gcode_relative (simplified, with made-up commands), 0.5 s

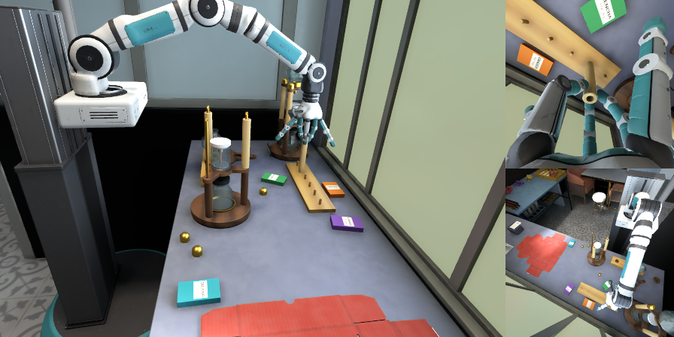R 755 11 154, 0 0 -100, 41 91 0, 18, tips 0 -16 146, 103 -34 138, 10 14 147, -10 13 147, -103 -34 138. Base. Camera 326 -981 531, 20 88 -43, 98 -20 4

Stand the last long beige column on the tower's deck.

G91 G1 X-2.5 Y-0.7 Z19.5 A0.0 B0.0 C0.0 S2.6
M100 (index) -1.2 1.0 0.9
M100 (little) 1.7 0.3 0.7
